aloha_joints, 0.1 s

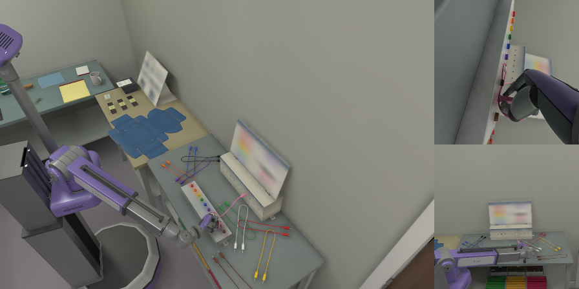R joints 46 71 168 76 -68 -164, 665 -368 58, 82 -17 -55, 32 93 18, 0, tips 12 40 120, 17 63 123, 6 34 77, -8 29 71, -17 31 63. Torso joints 696. Base. Camera 445 -1112 1392, 21 68 -70, 95 -32 -3
[0.807, 1.232, 0.168, 1.328, -1.189, -2.856, 0.00, 0.012, 0.040, 0.120, 0.017, 0.063, 0.123, 0.006, 0.034, 0.077, -0.008, 0.029, 0.071, -0.017, 0.031, 0.063, 0.696, 0.000, 0.000, 0.000]

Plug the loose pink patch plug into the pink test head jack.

[0.807, 1.235, 0.168, 1.325, -1.185, -2.855, 0.11, 0.016, 0.026, 0.122, 0.015, 0.067, 0.123, 0.006, 0.036, 0.086, -0.009, 0.031, 0.077, -0.017, 0.031, 0.067, 0.696, 0.000, 0.000, 0.000]
